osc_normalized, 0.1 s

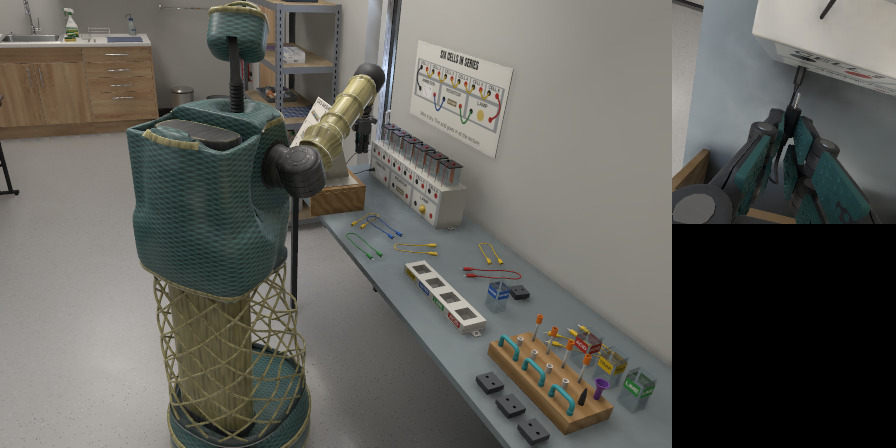R 956 -12 149, 2 -2 -100, -64 -76 0, 12. Base. Camera -1165 -967 957, 79 40 -46, 47 -88 5

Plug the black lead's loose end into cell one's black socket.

[0.004, -0.001, -0.001, -0.001, 0.004, 0.005, 1.00, 0.000, 0.000, 0.000]
